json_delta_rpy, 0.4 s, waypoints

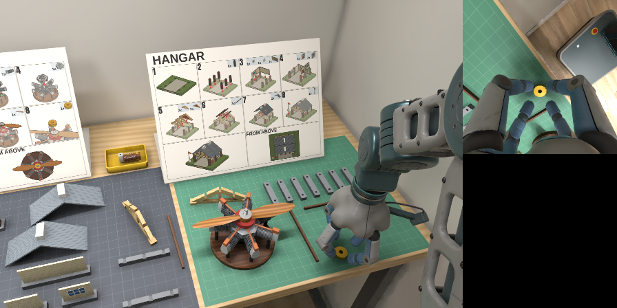R 365 -318 38, 0 0 -100, -1 100 0, 40, tips 0 -30 157, 30 0 157, 0 29 157, -29 0 157. Base. Camera 73 101 688, 65 -33 -68, -42 -91 5

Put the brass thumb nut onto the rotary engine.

{"arm": {"position": {"x": 0.0, "y": -0.2, "z": -9.3}, "grip": 0.21, "thumb": {"thumb_x": 0.0, "thumb_y": 4.0, "thumb_z": 0.0}, "index": {"index_x": -5.0, "index_y": 0.0, "index_z": 0.0}, "middle": {"middle_x": 0.0, "middle_y": -5.0, "middle_z": 0.0}, "ring": {"ring_x": 5.0, "ring_y": 0.0, "ring_z": 0.0}}}
